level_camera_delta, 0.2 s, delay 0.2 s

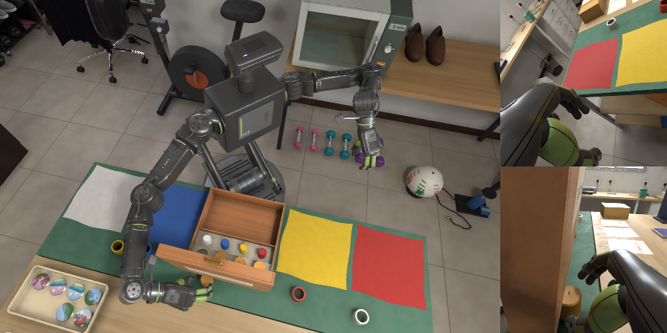R -149 1048 207, 46 77 43, 84 -24 -48, 54, tips 15 12 124, 24 81 125, 6 81 125, -10 40 66, -21 39 59. L 416 916 619, 0 100 -2, -35 2 94, 51, tips 15 -14 124, 23 -80 126, 6 -80 125, -10 -41 66, -21 -39 60. Base. Camera 1864, 1 84 54, 100 -1 0

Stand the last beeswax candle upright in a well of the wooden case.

R511515509500500500501t500500500i500500500m500500500r500500499l499500500 L500500500500500500501t500500500i500500500m500500500l500500500 B500500500
